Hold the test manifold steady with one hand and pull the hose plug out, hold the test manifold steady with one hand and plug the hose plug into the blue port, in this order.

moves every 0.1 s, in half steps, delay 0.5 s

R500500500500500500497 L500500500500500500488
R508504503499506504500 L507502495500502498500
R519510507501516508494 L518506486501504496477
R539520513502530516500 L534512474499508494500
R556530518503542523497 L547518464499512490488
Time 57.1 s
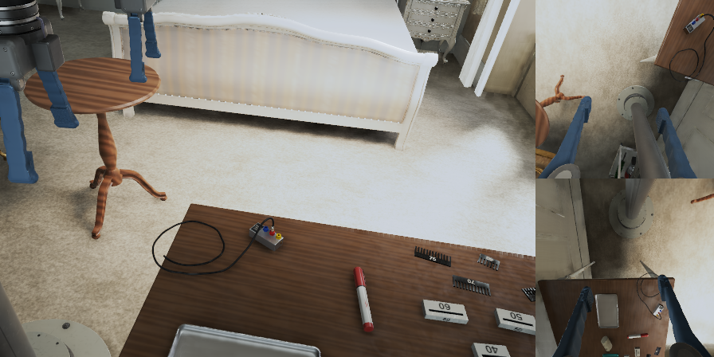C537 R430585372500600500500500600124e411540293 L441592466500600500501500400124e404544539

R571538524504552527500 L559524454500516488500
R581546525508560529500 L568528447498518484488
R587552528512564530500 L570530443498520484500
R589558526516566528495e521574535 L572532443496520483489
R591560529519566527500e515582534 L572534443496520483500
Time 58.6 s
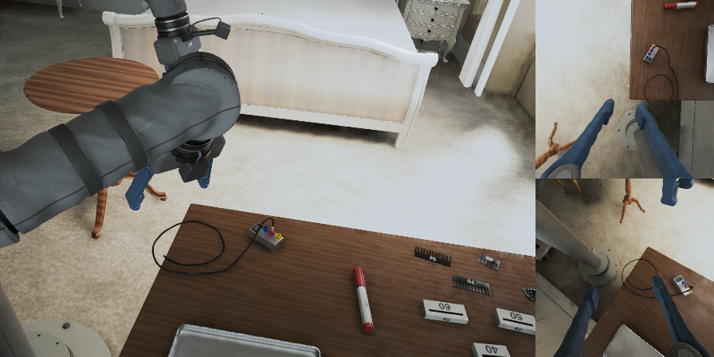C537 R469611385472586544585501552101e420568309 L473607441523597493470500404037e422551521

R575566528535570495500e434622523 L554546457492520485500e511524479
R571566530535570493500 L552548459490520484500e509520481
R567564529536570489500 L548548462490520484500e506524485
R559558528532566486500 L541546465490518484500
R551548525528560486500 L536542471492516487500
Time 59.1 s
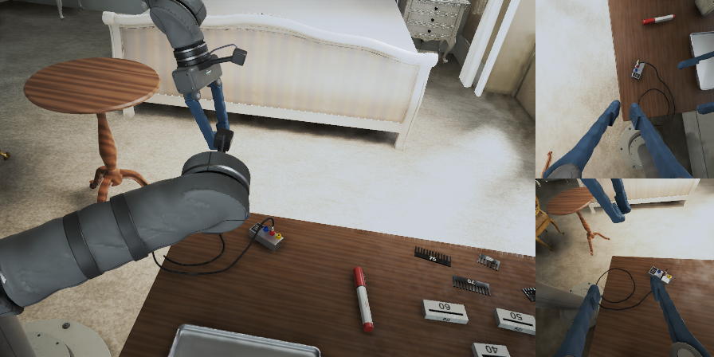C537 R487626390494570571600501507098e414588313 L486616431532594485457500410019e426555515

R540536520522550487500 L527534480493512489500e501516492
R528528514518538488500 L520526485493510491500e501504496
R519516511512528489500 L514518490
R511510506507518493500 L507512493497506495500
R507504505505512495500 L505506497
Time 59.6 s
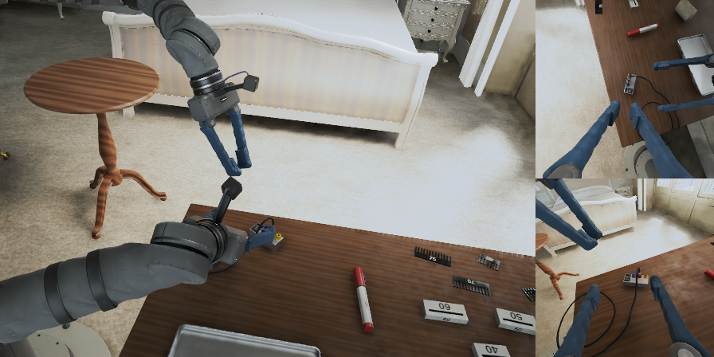C537 R500639397534551579592501461098e400612320 L497626422538589475445500417019e428560510

hold
hold
hold
R502502500 L502502498
R503512506 L509514493
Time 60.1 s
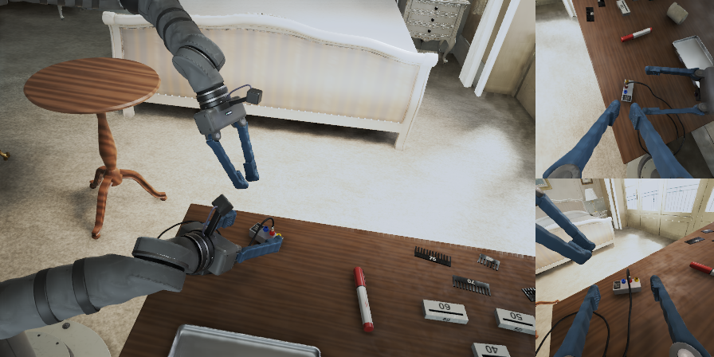C537 R505644400554540574581500441098e390624329 L500631420541586469440500420019e429562509

R508524513 L516526484
R517536527 L523540477
R524542534 L528546476e516516460
R527540536 L523542477e515508464
R526532532500502500488 L518534484e512502471
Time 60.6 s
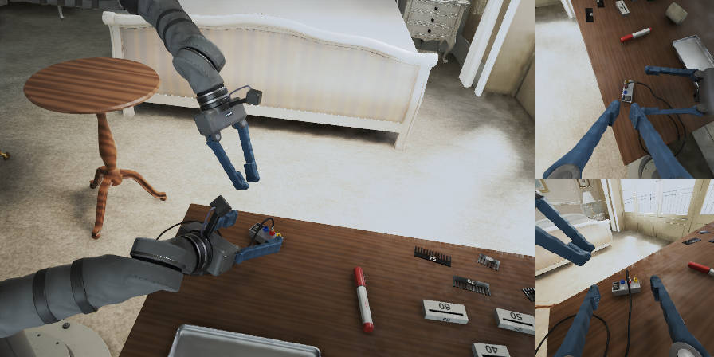C537 R505645400556539573579500439098e389625330 L501631419541586469439500421019e428562509

R519520525 L514520490500502500500
R512514518 L509512493
R507508509
R503504505
hold
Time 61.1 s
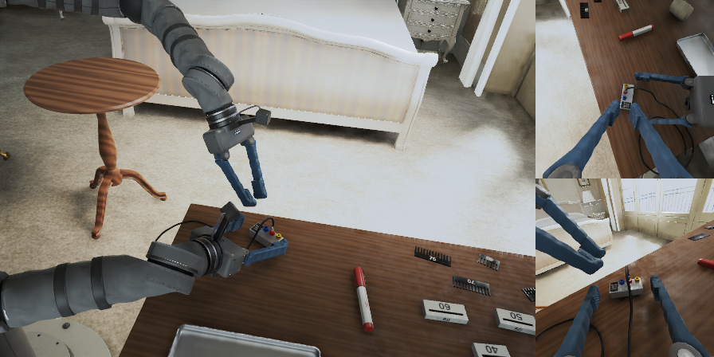C537 R509652406556539573580500440098e392624336 L505639415541586469439500421019e431565502

R500500500500500500460
R500500500500500500460
R500500500500500500460
R500500500500500500490
R500500500500500500490
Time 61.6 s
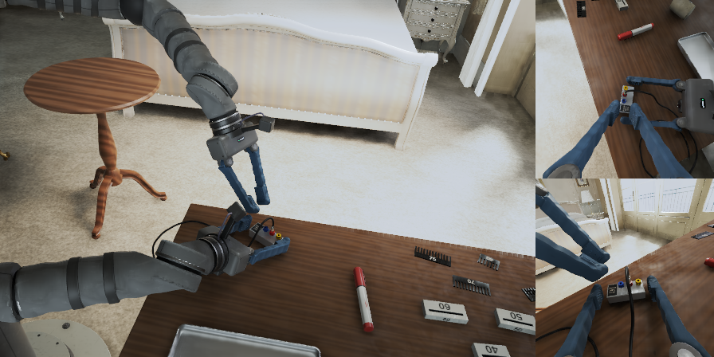C537 R511655409556539573579500439086e394622340 L507641414540586468438500421019e432566500

R500500500500500500490
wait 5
L509512495
R500502500 L518526488
L527538480
R500504500 L532542474
R500506500 L532536476
L527530480
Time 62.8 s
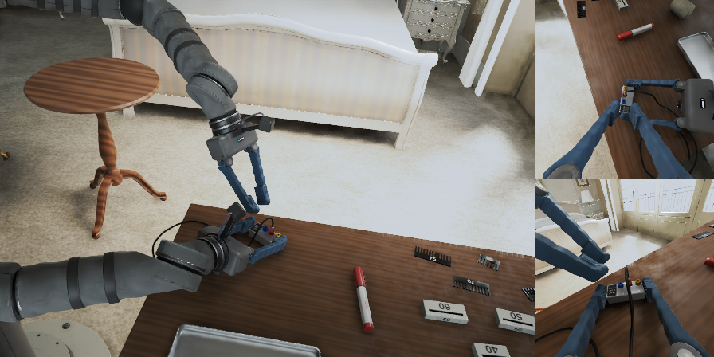C537 R511655409556539573579500439069e394622340 L507641414540586468438500421019e432566500

R500508500 L520522485
L514514490
L509508493
hold
hold
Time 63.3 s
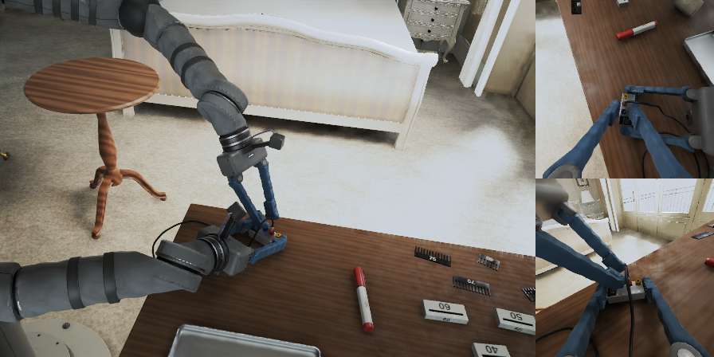C537 R511655409556539573579500439069e394622340 L512649410540586468438500421019e434570492

hold
L500500500500498500481
hold
hold
hold
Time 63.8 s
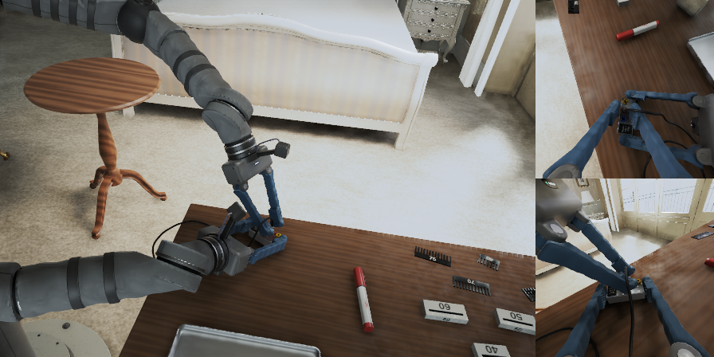C537 R511655409556538573579500439069e394622340 L515651408540586468438500421019e434572488

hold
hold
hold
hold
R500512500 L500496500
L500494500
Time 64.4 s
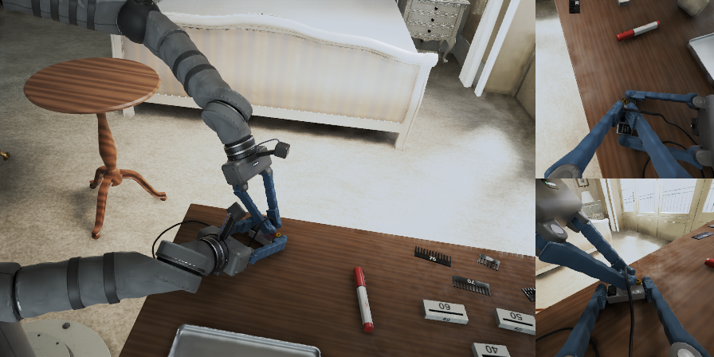C537 R512655409556538573579500439069e394622340 L515651408541586469439500421005e434572488

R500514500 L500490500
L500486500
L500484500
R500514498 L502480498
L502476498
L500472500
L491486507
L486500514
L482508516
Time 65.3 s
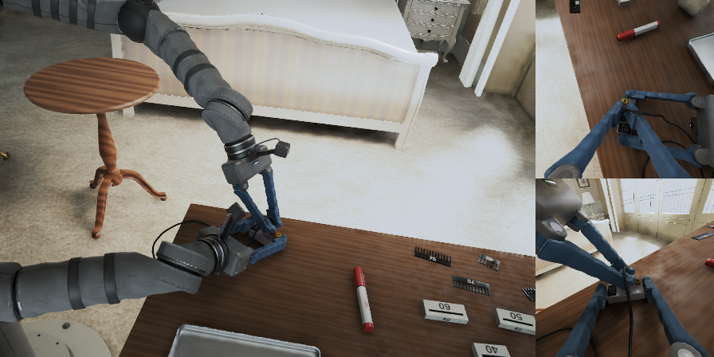C537 R512655409556538573579500439069e394622341 L515651408540586469439500421005e434572488

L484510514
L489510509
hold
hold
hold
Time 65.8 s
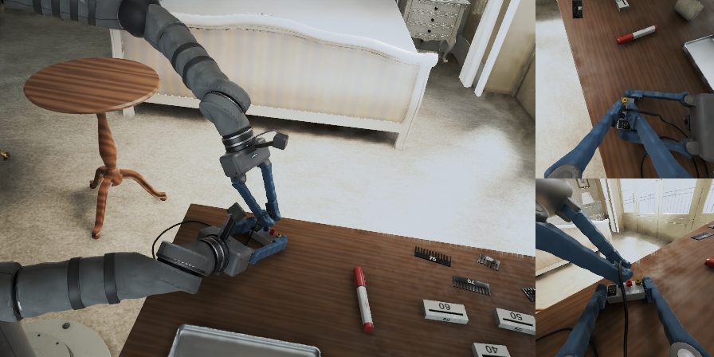C537 R512655409557538573579500439069e394622341 L513647409541586469439500421006e434569490

L498504500
L498506500
L498508500
L500510500
L500516502
L500518502
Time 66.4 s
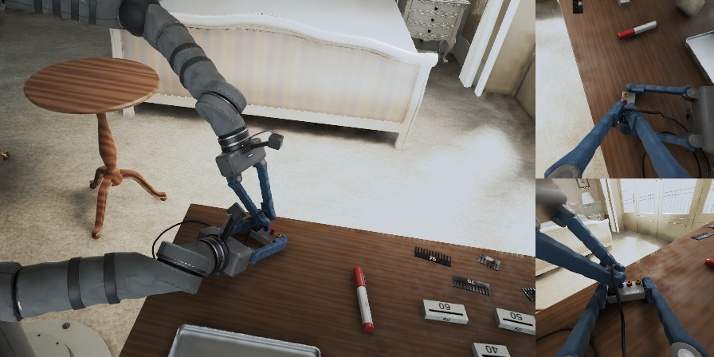C537 R512655409557538573579500439069e394622341 L512648411541586469439500421005e434570493

L500518502
hold
hold
L498518502
L498522502
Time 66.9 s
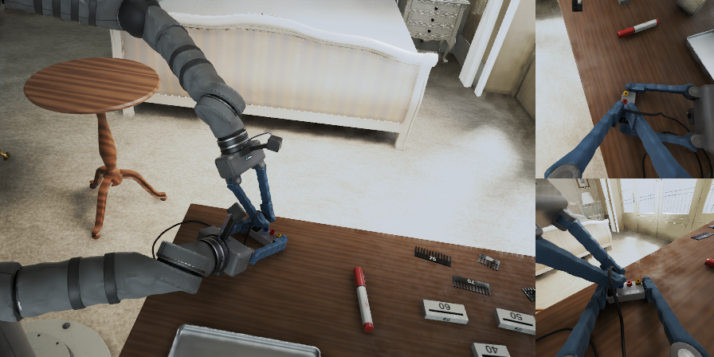C537 R512655409557538573579500439069e394622341 L511650411541586469439500421005e433570493

L498526502
L497528504
L497528504
L497530504
hold
hold
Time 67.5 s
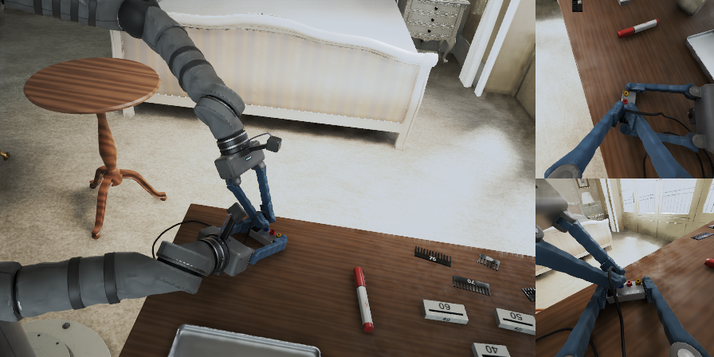C537 R512655409557538573579500439069e395622341 L511650411542585468439500421005e433571493

R498514500498500502500
L496524501
hold
hold
L498512502
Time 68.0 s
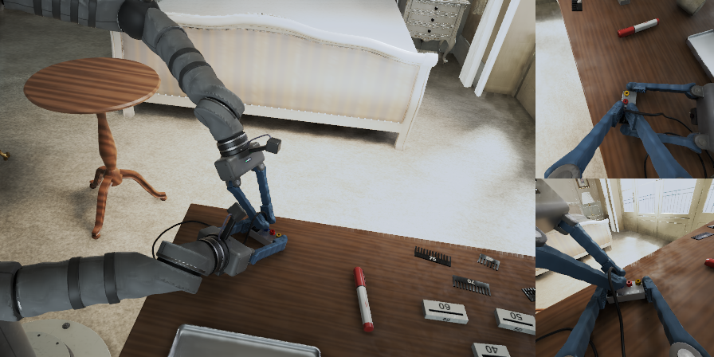C537 R512655409557538573579500439069e395622341 L511651411542585468439500421005e433572493

L500502500502500502510
L500500500502500502507
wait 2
L500498500
L498492502
L495486503
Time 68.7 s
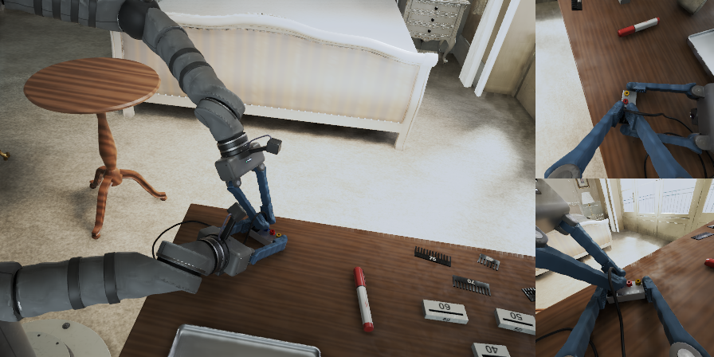C537 R512655409557538573579500439069e394622341 L511651411541585468439500421005e433572493

hold
L498492502
hold
hold
hold
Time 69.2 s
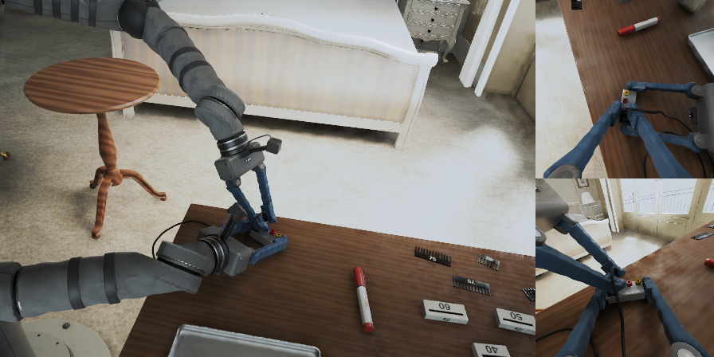C537 R512655409557538573579500439069e394622341 L511651411541586469439500421013e433571493

L502500500500500500487
hold
hold
L500500500
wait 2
L500506500
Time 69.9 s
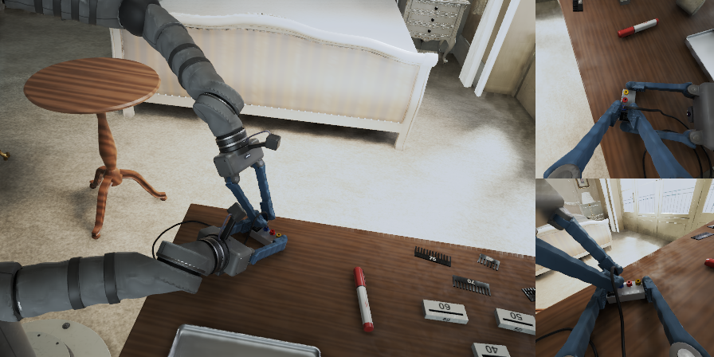C537 R512655409557538573579500439069e394622341 L511649411541586469439500421013e433570494

L500514502
L498522502
L497528504
L497532504
L497534504
L497534506
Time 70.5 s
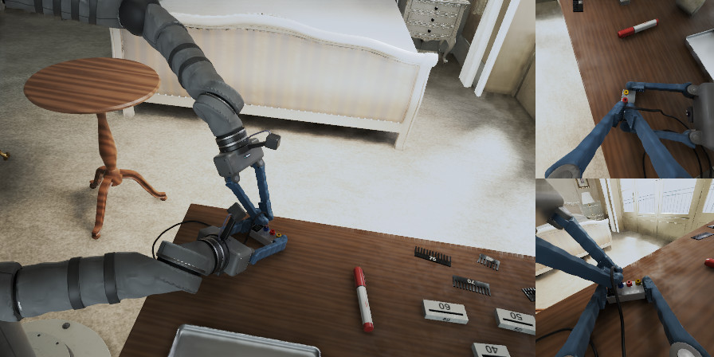C537 R512655409557538573579500439069e394622341 L511649411541586469439500421001e433570494

hold
hold
L498520502
L498510502
L500500500
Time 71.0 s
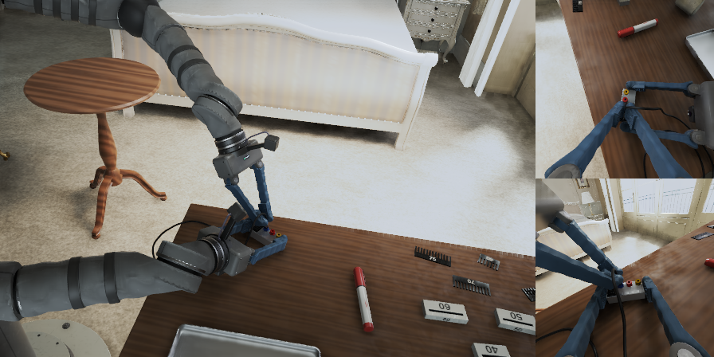C537 R512655409557538573579500439069e395622341 L511650411542585468439500421002e433571494

L500492500
L500490500
hold
hold
hold
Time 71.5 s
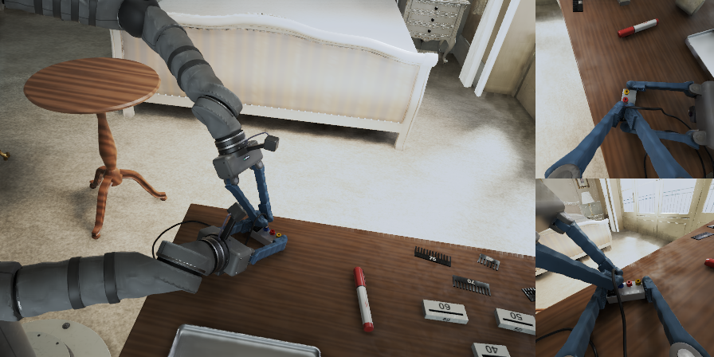C537 R512655409557538573579500439069e394622341 L511650411542585468439500421002e433571494

R498506498 L500498500500500500518
R498502498498500502529 L500502500
R498500498
L500502500
hold
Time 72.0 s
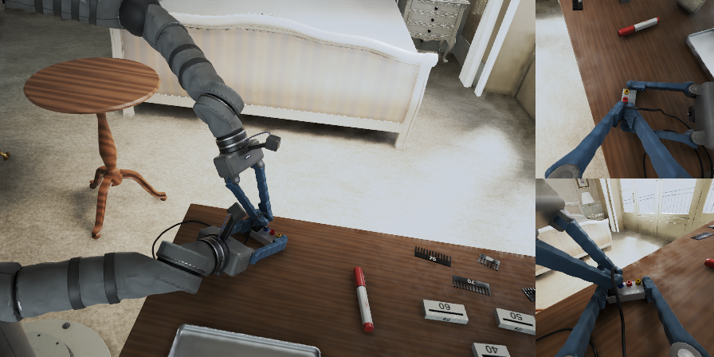C537 R512655409557538573579500439069e394622341 L510650412541586469439500421001e433570494

R500500500
hold
R500498500
R491492491
R481486477
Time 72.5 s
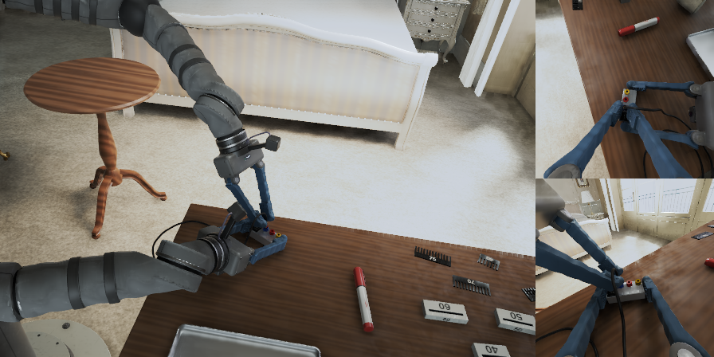C537 R512655409556539573579500439069e394622340 L510650412541586469439500421019e433570494

R467474459e465520461 L491496505
R457462446 L482490514
R452452439 L470478524
R452448437 L459468533
R457448446 L452456538
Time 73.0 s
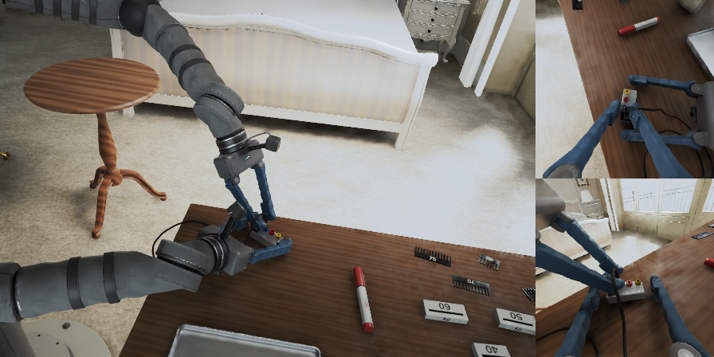C537 R511654409556539573579500439098e394622340 L510650412541586469439500421019e433570494

R462454454 L446444541
R474464468 L448434541
R483476479 L448430541
R491488489 L455432536e474466557
L461440531
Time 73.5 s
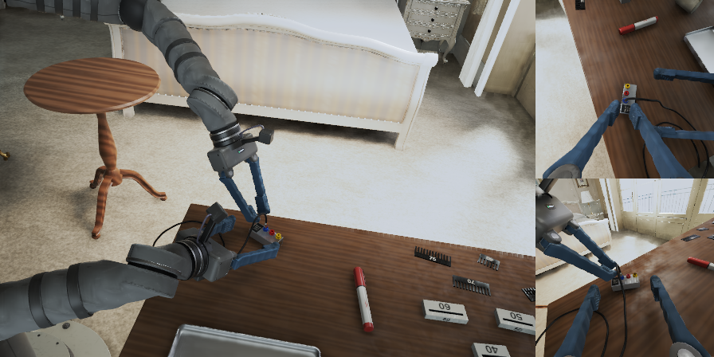C537 R503646398557539572579500438098e386626328 L506647415541586469439501421019e432568499

R498498498 L471456522
L480468513
L489482507
hold
hold
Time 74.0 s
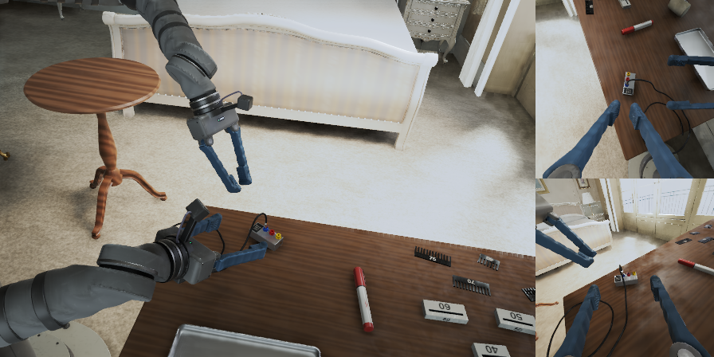C537 R498639391556539573579500439098e381626321 L496634423542586469439501421019e427560513

hold
hold
hold
hold
hold
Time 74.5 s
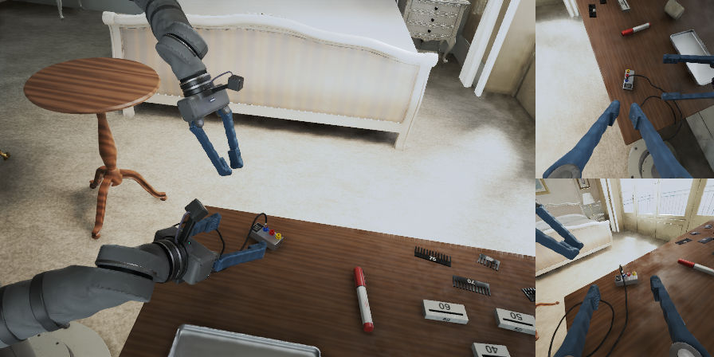C537 R497639391556539573579500439098e381626320 L491627426541586469439500421019e424557518

hold
hold
hold
hold
hold
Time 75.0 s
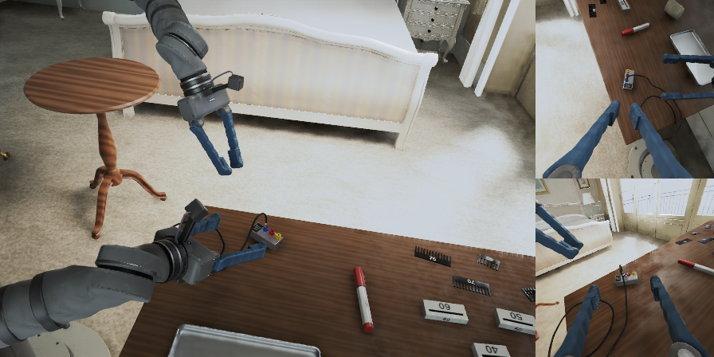C537 R497639391556539573579500439098e381626320 L491627426541586469439500421019e424557518

hold
hold
